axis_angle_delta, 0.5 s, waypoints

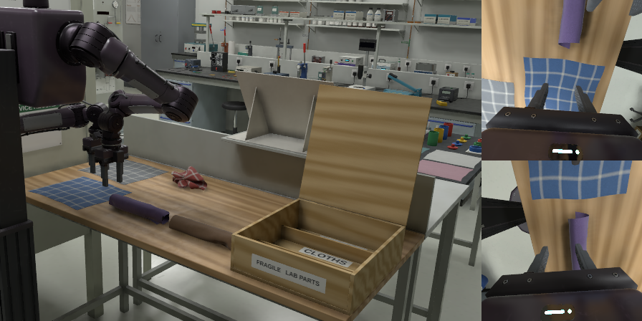R 261 -66 966, 0 0 -100, 100 0 0, 53. L 322 74 969, 0 -1 -100, -100 0 0, 53. Base. Camera -872 -1388 1544, 79 55 -28, 58 -81 4

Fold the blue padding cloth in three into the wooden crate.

right position: 0.0 0.0 0.0; rotation: 0.97 0.22 0.05 0.1
left position: 0.0 0.0 0.0; rotation: 0.95 0.32 0.00 0.1
base: -1.4 5.8 0.0
